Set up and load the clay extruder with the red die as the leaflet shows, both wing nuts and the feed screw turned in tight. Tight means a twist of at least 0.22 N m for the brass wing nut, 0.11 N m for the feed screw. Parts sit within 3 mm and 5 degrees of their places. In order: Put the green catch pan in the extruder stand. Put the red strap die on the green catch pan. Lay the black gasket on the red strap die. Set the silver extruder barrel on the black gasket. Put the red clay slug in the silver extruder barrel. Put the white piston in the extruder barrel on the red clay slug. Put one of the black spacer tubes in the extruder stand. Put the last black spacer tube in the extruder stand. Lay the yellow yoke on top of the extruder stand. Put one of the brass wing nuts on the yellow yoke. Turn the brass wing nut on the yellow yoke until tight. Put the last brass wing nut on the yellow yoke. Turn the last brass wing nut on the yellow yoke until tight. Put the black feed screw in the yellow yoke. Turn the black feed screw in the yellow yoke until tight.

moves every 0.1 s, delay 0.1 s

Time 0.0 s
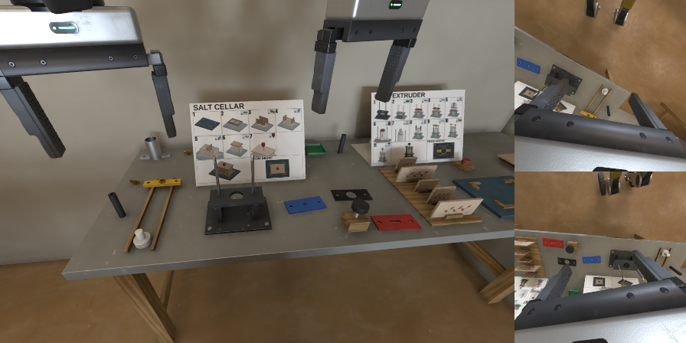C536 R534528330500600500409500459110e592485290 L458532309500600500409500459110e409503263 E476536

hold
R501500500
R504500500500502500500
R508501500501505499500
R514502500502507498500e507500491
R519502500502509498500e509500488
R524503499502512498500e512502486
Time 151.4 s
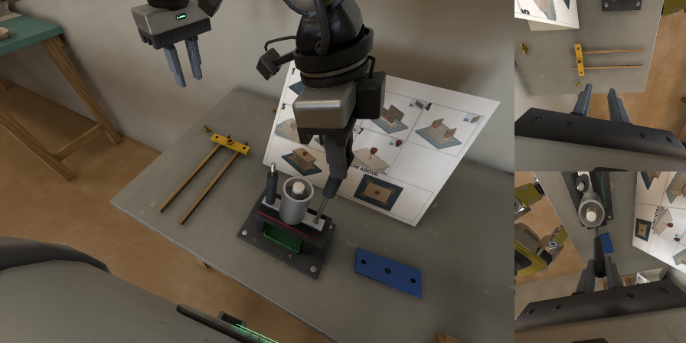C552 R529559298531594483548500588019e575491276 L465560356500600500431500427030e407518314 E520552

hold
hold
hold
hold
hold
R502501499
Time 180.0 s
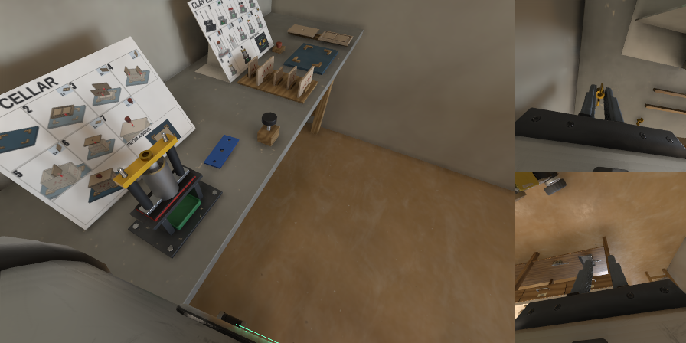C552 R595559266530594484548500588029e624507220 L336592320499600501586501450015e374523260 E520552

L504449501e500498498
L512452504
L521456508
L531462511
L540470512499500499500
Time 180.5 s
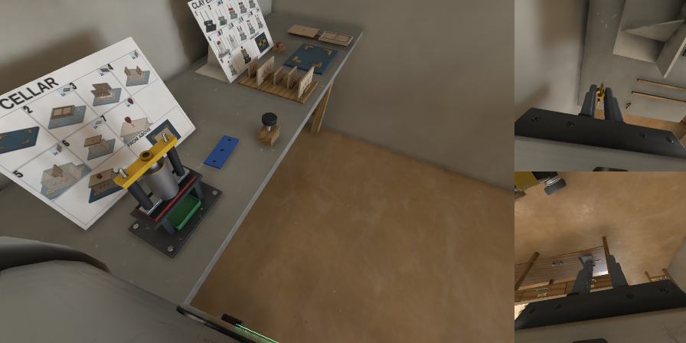C552 R595560266530594484548500588029e624507220 L340565321499600501587501450015e375521258 E520552

L546478512e502488499
L549484513e503481499
L551489512500499499500e503483501
L552492510e503486502
L553495509e502493506
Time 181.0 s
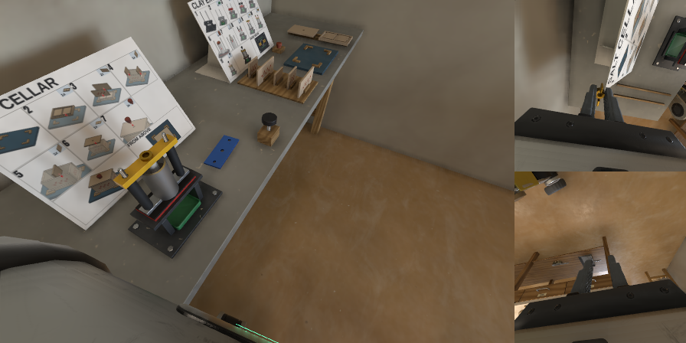C552 R595560266530594484548500588029e624507220 L365552328499600500587501451015e375514258 E520552

L554498508e501500510
L554500507e501503513
L553501505e502501515
L553503504e503502519
L553504503500499499500e503507522
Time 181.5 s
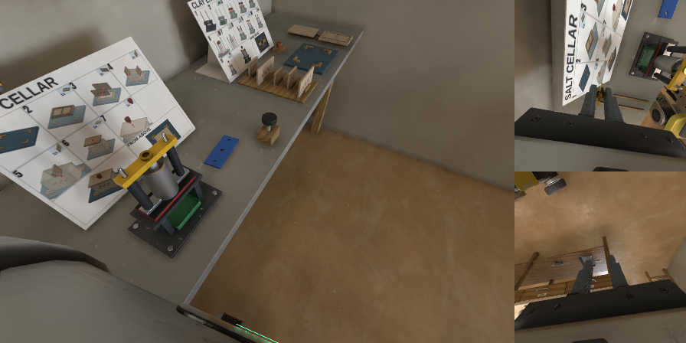C552 R595560266530594484548500588029e624507220 L394551332499600500587501451015e377512264 E520552

L553505502e504506523
L550506501e507507528
L541506499e506509524
L531505499e505500515
L526504499e507483509
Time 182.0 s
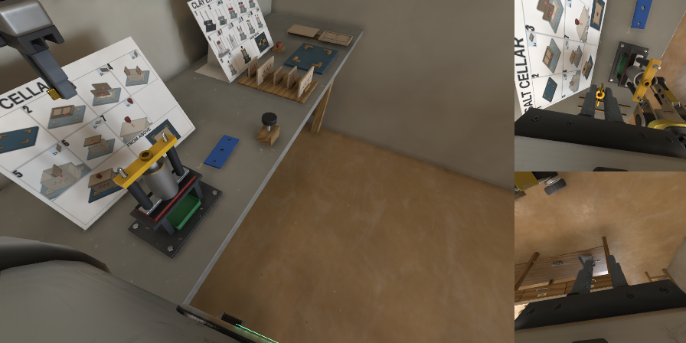C552 R595560266530594484547500588029e624507219 L421553333499600500588501452015e379516277 E520552

L529505499e511468507
L539507498500499500500
L547512496
L549516495
L544520495
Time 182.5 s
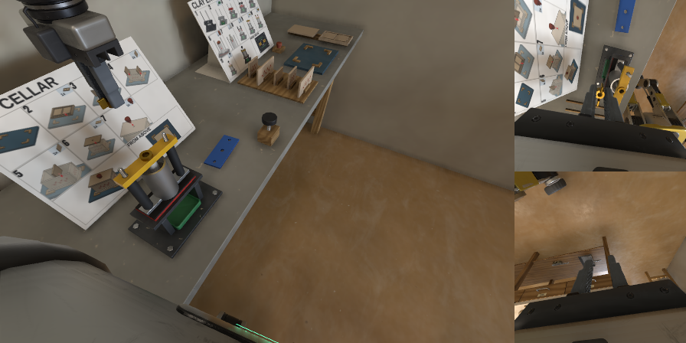C552 R595560266530594484548500588029e624507220 L440558331499600500588501452015e387499284 E520552

L530523496
L516523497
L506514499
hold
hold
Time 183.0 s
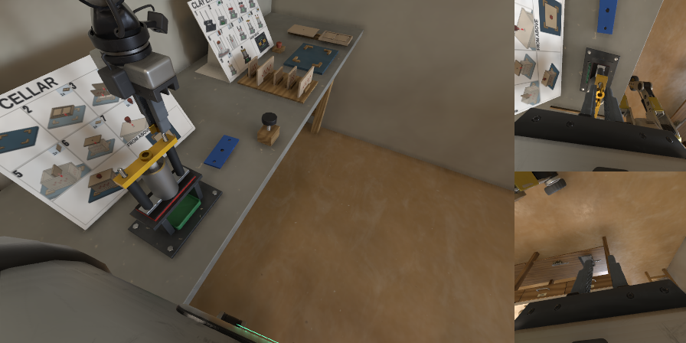C552 R595559266530594484547500588029e624507219 L455568329499600500588500452015e397492292 E520552

hold
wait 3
L500501501
L501503502
L501505501
L500505500
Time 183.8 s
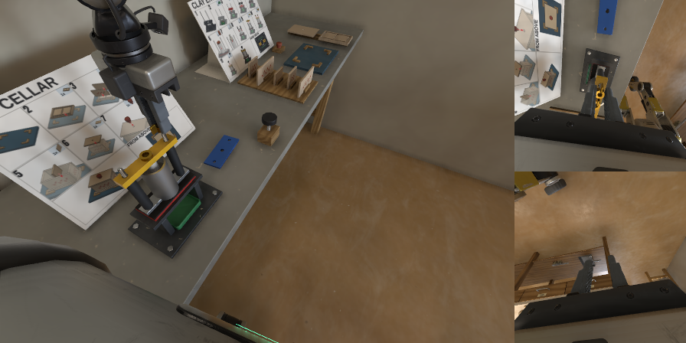C552 R595559266530594484548500588029e624507220 L455569330500600500588500452015e397492293 E520552

L500505500
L500505500
L500506501
L500506501
L500506501
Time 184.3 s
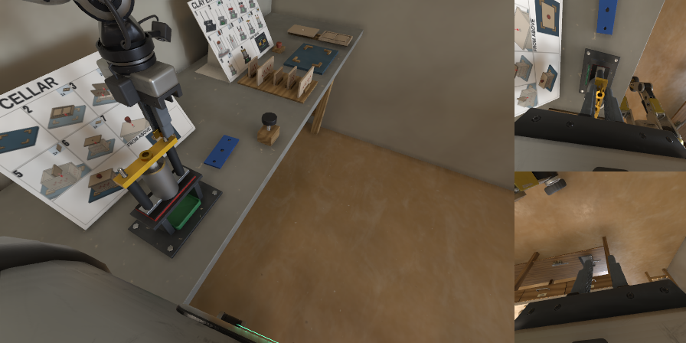C552 R595560266530594484548500588029e624507220 L455572330500600500588500452015e398492294 E520552

L500506501
L500504501
hold
L500500501
hold
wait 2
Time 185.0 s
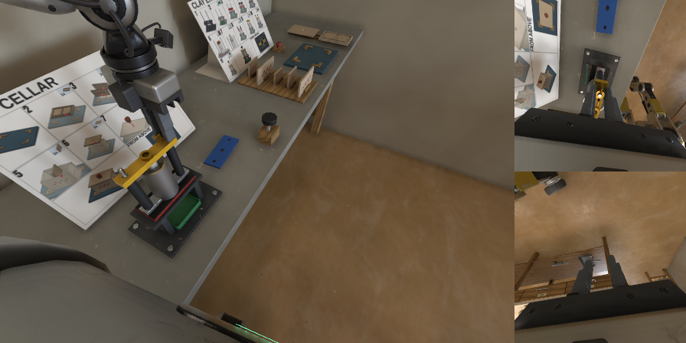C552 R595560266530594484548500588029e624507220 L455574330500600500588500452015e398492295 E520552

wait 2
L500500502501519500500
L500500502501539500500
L500500502501546500500
L499500502501543500500
L499500503501527500500
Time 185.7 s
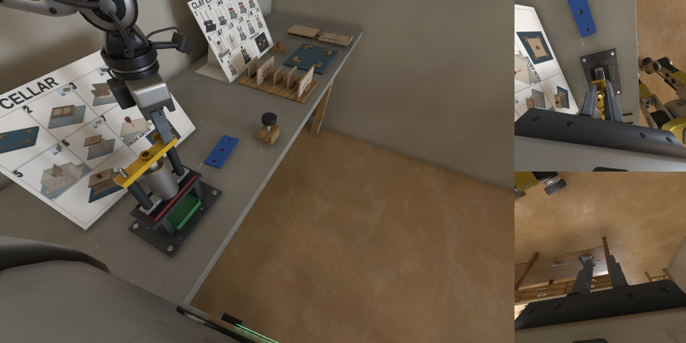C552 R595560266530594484548500588029e624507220 L455574329500600500551500414015e397495295 E520552

L499500503500510500527
hold
L499501501500500500500
hold
hold
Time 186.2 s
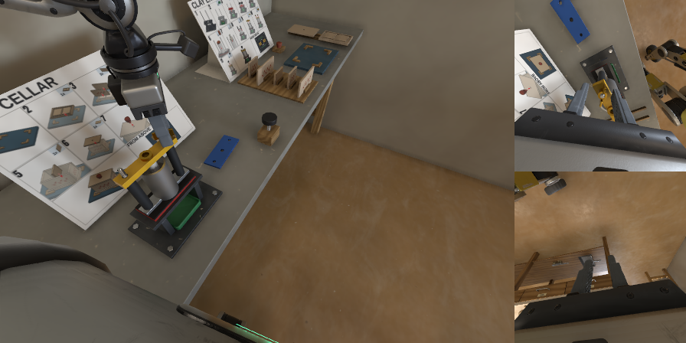C552 R595559266530594484548500588029e624507219 L455574330500600500537500407042e396496295 E520552

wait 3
L500499499
hold
L500500499
hold
hold
L487500501500496500500
